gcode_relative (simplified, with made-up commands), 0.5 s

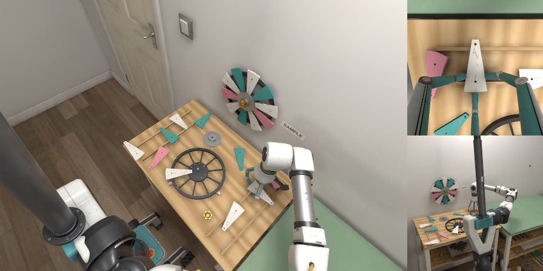R 599 -258 17, 0 0 -100, -84 54 0, 46, tips 0 -28 199, 26 15 199, -25 15 199. Camera 223 -313 867, 40 39 -83, 71 -71 1

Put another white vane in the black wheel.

G91 G1 X-29.4 Y22.2 Z18.5 A-0.4 B-0.1 C18.3 S31.1
